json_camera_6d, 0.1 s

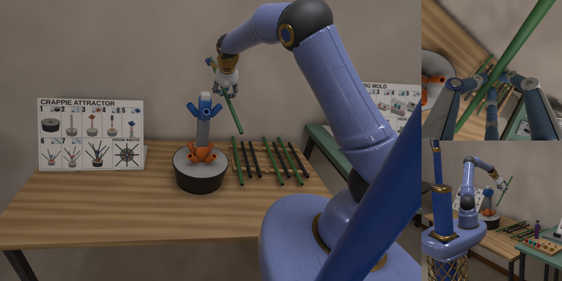R 61 -196 976, 3 38 93, 95 -31 10, 21, tips 0 -15 147, 17 11 147, -17 10 147. Base. Camera 704, 8 -84 -53
{"arm": {"position": [0.061, -0.196, 0.976], "rotation": [-0.325, -0.873, 0.364, 0.945, -0.311, 0.098], "gripper": 0.021, "thumb": [0.000, -0.015, 0.147], "index": [0.017, 0.011, 0.147], "middle": [-0.017, 0.010, 0.147]}, "base": [0.000, 0.000, 0.000]}

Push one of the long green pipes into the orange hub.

{"arm": {"position": [0.006, -0.231, 0.973], "rotation": [-0.374, -0.907, 0.193, 0.927, -0.371, 0.057], "gripper": 0.006, "thumb": [0.000, 0.001, 0.139], "index": [0.010, -0.001, 0.143], "middle": [-0.010, -0.002, 0.142]}, "base": [0.000, 0.000, 0.000]}
